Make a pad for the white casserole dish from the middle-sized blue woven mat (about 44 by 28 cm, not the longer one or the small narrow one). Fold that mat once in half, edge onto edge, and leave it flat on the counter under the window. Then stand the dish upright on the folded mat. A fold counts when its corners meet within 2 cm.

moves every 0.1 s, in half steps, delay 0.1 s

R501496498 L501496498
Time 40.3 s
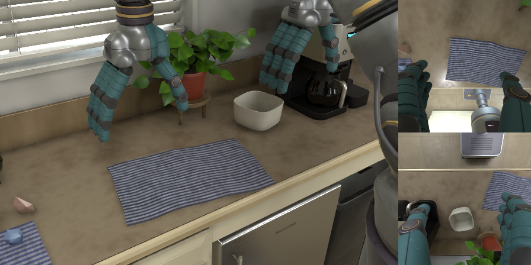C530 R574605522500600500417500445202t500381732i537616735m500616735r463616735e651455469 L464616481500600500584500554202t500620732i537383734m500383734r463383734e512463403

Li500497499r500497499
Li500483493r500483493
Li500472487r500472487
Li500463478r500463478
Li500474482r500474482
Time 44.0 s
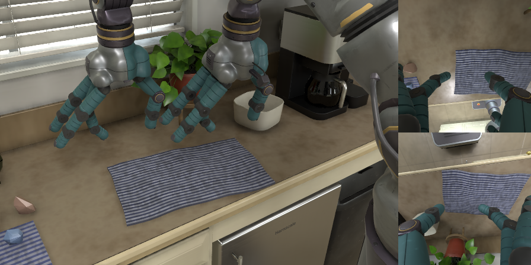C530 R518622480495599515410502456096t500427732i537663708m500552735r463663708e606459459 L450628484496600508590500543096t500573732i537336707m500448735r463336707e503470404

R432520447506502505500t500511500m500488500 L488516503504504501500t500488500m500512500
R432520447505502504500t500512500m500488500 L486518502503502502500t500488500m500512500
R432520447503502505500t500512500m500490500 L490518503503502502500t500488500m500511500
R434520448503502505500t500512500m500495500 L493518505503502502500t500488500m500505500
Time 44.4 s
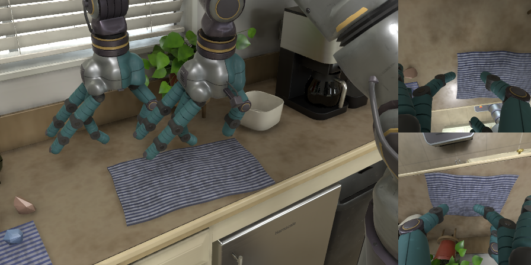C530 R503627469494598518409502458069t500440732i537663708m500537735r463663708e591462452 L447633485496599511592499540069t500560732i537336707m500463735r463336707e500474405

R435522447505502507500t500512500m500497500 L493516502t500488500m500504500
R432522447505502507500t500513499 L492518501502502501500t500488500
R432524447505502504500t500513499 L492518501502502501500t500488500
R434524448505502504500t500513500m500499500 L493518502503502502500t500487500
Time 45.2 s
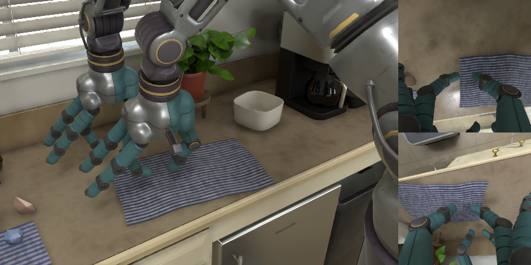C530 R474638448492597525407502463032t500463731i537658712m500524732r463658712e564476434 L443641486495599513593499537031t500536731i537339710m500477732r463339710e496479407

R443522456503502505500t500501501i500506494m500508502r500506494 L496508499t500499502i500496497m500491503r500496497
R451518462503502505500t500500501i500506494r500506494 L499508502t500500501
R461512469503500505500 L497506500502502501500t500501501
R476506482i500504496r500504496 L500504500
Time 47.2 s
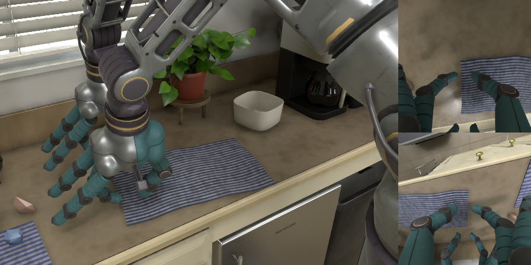C530 R460649437490596528407501464038t500465732i537660711m500531734r463660711e551489423 L440649488495599514593500536038t500534732i537335706m500468735r463335706e493484409

R499550504500498503500i500506495r500506495 L493542512
R502534501 L498528503
R504522498i500503497r500503497 L503518500
R504516498 L504516501
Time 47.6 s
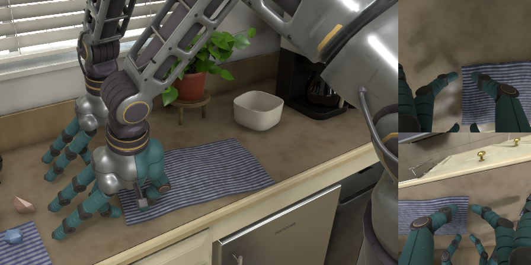C530 R459660438489596528407500463038t500465732i537665706m500531734r463665706e547496422 L438658490495599513593500537038t500534732i537336706m500468735r463336706e491492414

R503518500 L503518500
R503518500e490524510 L503516500
R503510500 L501508498
hold
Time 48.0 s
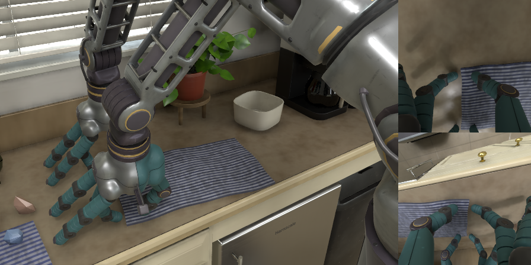C530 R459663438490595528407501463037t500466731i537664706m500531734r463664706e546498422 L438661490495599514593500537037t500534732i537336706m500468735r463336706e490495416

hold
Rt500499501
Rt500501501m500498501 Lt500498500m500503500
Rt500504500m500496500 Lt500496500m500505500
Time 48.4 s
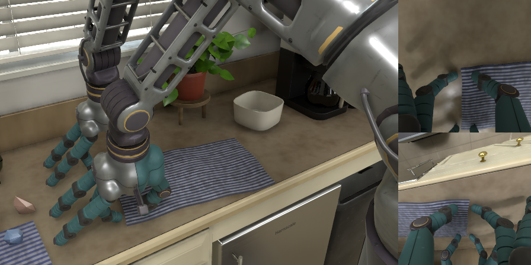C530 R459663438490595528407501463037t500466731i537664706m500531734r463664706e545499422 L438661490495599514593500537038t500534732i537336706m500468735r463336706e490495415

Rm500495500 Lm500505500
Rt500499500m500494500 Lt500496500m500505500
Rm500495500 Lt500496500m500505500
Rm500495500 Lt500496500m500505500
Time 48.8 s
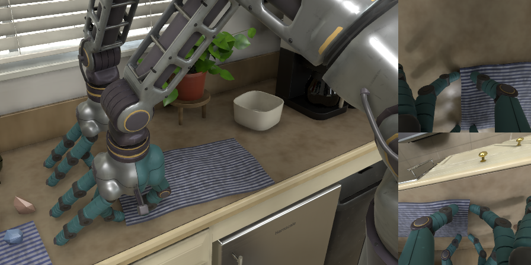C530 R459663438490595528407501463030t500467731i537664706m500526735r463664706e545499422 L438661490495599514593499537028t500531731i537336706m500474735r463336706e490495415

Rm500495500 Lt500496501m500505500
Rt500498501m500495500 Lt500496501m500505500
Rm500495500 Lt500501500m500505500
Rm500495500 Lm500505500
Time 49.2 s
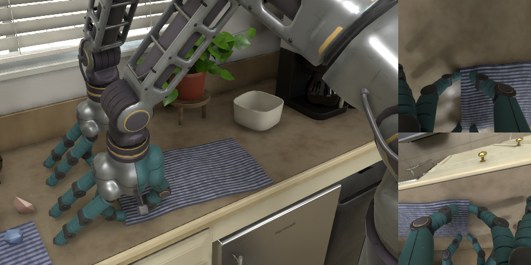C530 R459663438490595528407501463025t500466731i537664706m500520735r463664706e545499422 L438661490495599514593499537019t500527732i537336706m500480735r463336706e490495415

Rm500495500 Lm500506500
Rm500495500 Lm500506500
Rm500495500 Lm500506500
Rm500495500 Lt500501501m500506500
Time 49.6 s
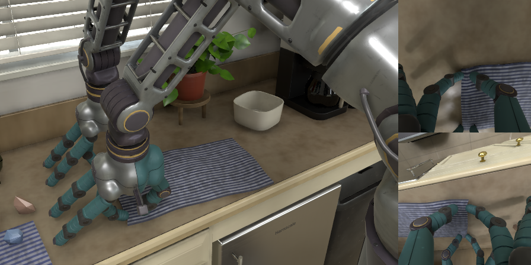C530 R459663438490595528407501463020t500466731i537664706m500514735r463664706e545499422 L438661490495599514593500537014t500529731i537336706m500487735r463336706e490495415

Rm500495500 Lm500506500
Rm500495500 Lm500506500
Rm500495500 Lt500493498i500503502m500512494r500503502
Rt500503499i500499501m500494497r500499501 Lt500484495i500507506m500524488r500507506
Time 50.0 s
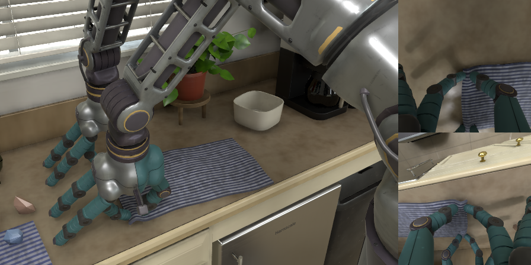C530 R459663438490595528407501463014t500466731i537664706m500509735r463664706e545499422 L438661490495599514593500537008t500529732i537336707m500493735r463336707e490495415

Rt500512497i500492507m500483491r500492507 Lt500477491i500510508m500531482r500510508
Rt500520494i500490508m500473485r500490508 Lt500480492i500510508m500528484r500510508
Rt500519494i500490508m500475486r500490508 Li500510508r500510508
Ri500490508r500490508 Li500510507r500510507
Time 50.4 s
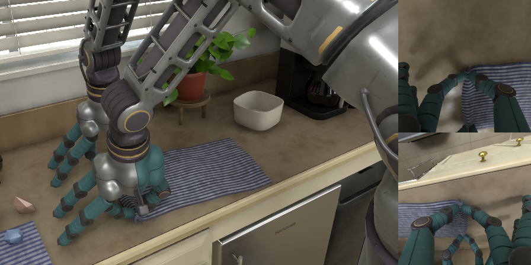C530 R459663438490595528407501463002t500471730i537656713m500501731r463656713e545499422 L438661490495599514593500537001t500526730i537347716m500497733r463347716e490495415

R501502498t500517494i500490507r500490507 L502500497i500511507r500511507
R494484495i500489507r500489507 L494482495i500511507r500511507
R485466490i500489507r500489507 L483464492i500511506r500511506
R467454484t500517494i500489506r500489506 L467454484i500511506r500511506
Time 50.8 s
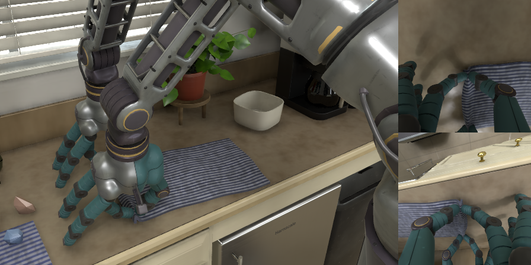C530 R458661438489595528407500463001t500471730i537643722m500501731r463643722e546498422 L437660490494599514593500537001t500525730i537360725m500497733r463360725e490495415

R455456480i500489506r500489506 L453458479i500510505r500510505
R443464476i500489506r500489506 L443466476i500509504r500509504
R444470477i500490505m500475486r500490505 L445468480i500507503r500507503e470514474
R474464487 L477464490
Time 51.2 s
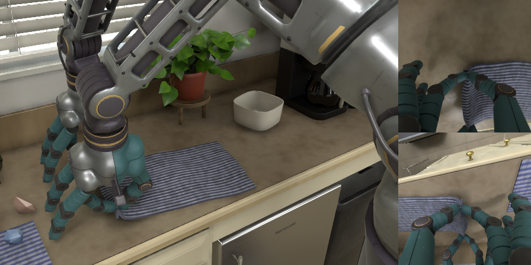C530 R448654434489596528407500463001t500472730i537630730m500501731r463630730e545499421 L426652485494599514593500537001t500525730i537373731m500497733r463373731e487492410

R512458501 L510458503
R524466508i500498501 L525466510
R515482504 L515482504
Rr500499500
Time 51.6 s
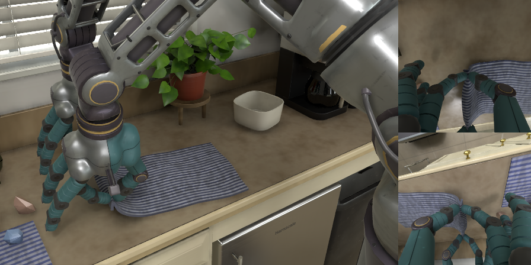C530 R448647433488595528407499463001t500472730i537625732m500501731r463625732e546496421 L427645486494599514593500537001t500525730i537375732m500497733r463375732e487489407

R497502500
L500498500
L506494499
hold
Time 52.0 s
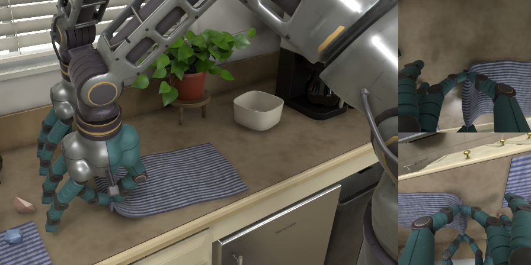C530 R447648434489595528407500463001t500472730i537624732m500501731r463624732e546497421 L426646486494599514593500537001t500525730i537375732m500497733r463375732e487489407

hold
L503496500
hold
hold
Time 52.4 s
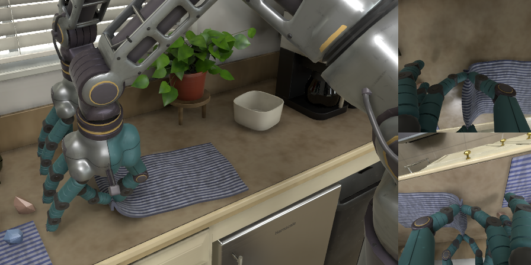C530 R447648434489595528407500463001t500472730i537624732m500501731r463624732e546497421 L427646486494599514593500537001t500525730i537375732m500497733r463375732e488489407

hold
hold
R521480509497500500500 L521482509
R541464519494500501500 L540466516502500504500
R562448531492500501500 L565448528501500508500
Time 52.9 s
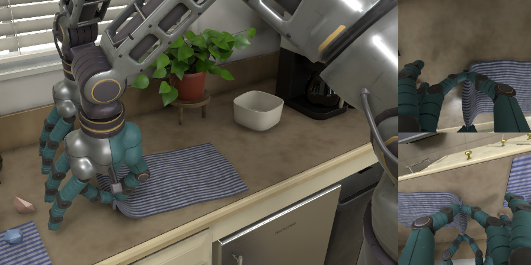C530 R449646435489596527407500463001t500472730i537624732m500501731r463624732e547495422 L428645487494599514593500537001t500525730i537375732m500497733r463375732e488488407

R575442534489500501500 L578438530501500508500
R583442540487500500500 L584440535499500507500
R585446541487500497500t500517494 L584448535499502504500
R586456542488502496500 L589458539499502504500
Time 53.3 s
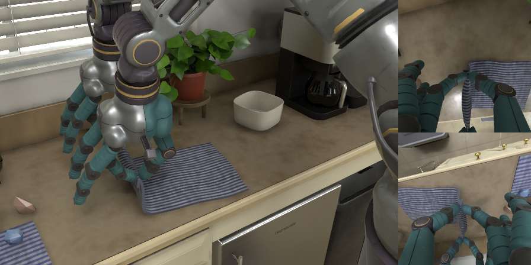C530 R464635442486597520408495462001t500472730i537624732m500501731r463624732e560480432 L444633493488598516593505537001t500525730i537375732m500497733r463375732e500477409

R588468543488502496500 L590466540
R594484546488500496500 L595482541499500502500
R595502547487500497500 L593500540499500502500
R592524544488502499500 L592524539e541514545
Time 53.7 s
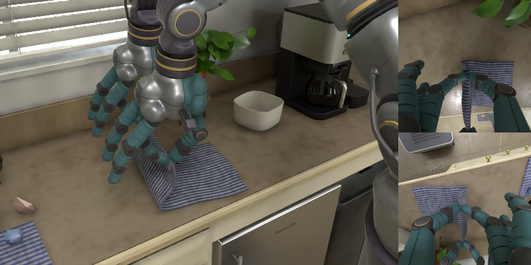C530 R482630450487598512408492462001t500472730i537624732m500501731r463624732e576470445 L462628502486598516593507537001t500525730i537375732m500497733r463375732e514470413

R588540541490502497500 L587538538e534522547
R583550537490500497500 L582548534e533530552
R580550537491500498500t500517494 L579550532e536532551
R575548534491500498500 L575548528e534534547
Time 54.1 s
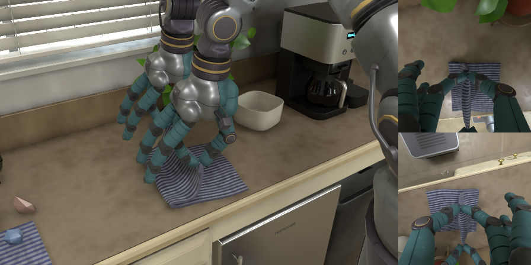C530 R500639459487599505408489463001t500472730i537624732m500501731r463624732e586469456 L480637510486598515593507537001t500525730i537375732m500497733r463375732e524473423

R566546529 L566544526e529534543
R559544526497502498500 L558542523e525534540
R552544521 L552542521e523534539
R546542519m500474486 L545542517e520536536
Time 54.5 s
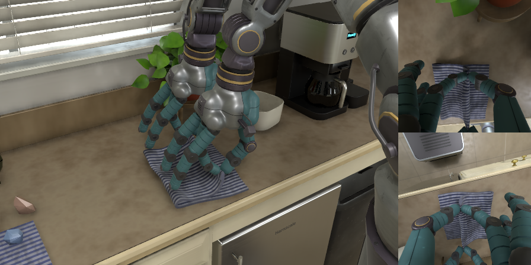C530 R513649465487599501407488464001t500472730i537624732m500501731r463624732e590472464 L493648516486598515593507537001t500525730i537375732m500497733r463375732e532478432

R539540515500500500500 L539538515e517534531
R527536511 L528534509e509532525
R518530506t500518494 L516530505e501530521
R509516502 L507516501e496520512
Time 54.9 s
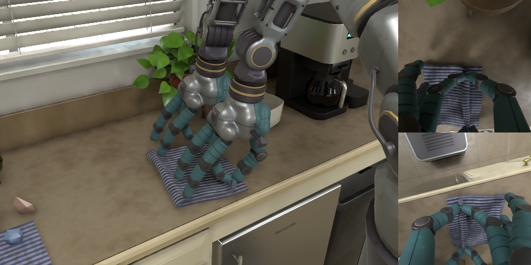C530 R520658468487599500408488464001t500472730i537624732m500501732r463624732e590475467 L500656519486598515593508537001t500525730i537375732m500497733r463375732e536484438

L503504500e493510505
Rt500518493m500473485 Le493506502
hold
hold
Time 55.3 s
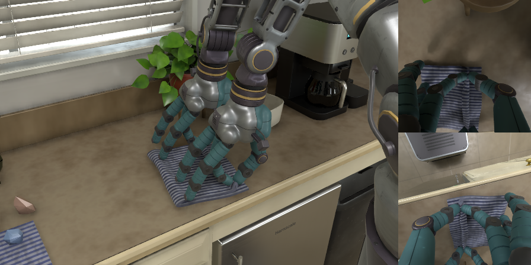C530 R521660468487599501407488464001t500472731i537624732m500501732r463624732e588476467 L501658519486598516593507536001t500525730i537375732m500497733r463375732e537486439

hold
R500498497
hold
R500498497
hold
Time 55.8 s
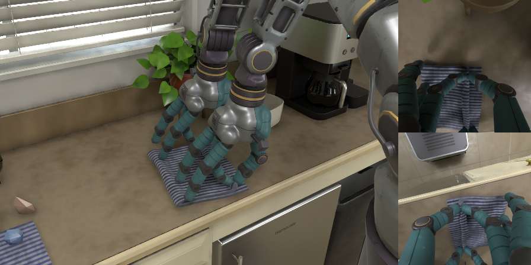C530 R520660468487599501407488464001t500472731i537624732m500501732r463624732e588476467 L500658519487598516593507536001t500525730i537375732m500497733r463375732e537486439

hold
R500498497m500474485r500501500 L502498504t500481493m500527485
R499498494t500512496i500511495m500487492r500511495 L504498508t500488496i500490495m500514491r500490495
Rt500502499i500525486m500511499r500522488 L504496508t500501499i500474485m500489498r500474485
Rt500494501i500530482m500529502r500533479 Lt500511501i500471482m500472501r500471482
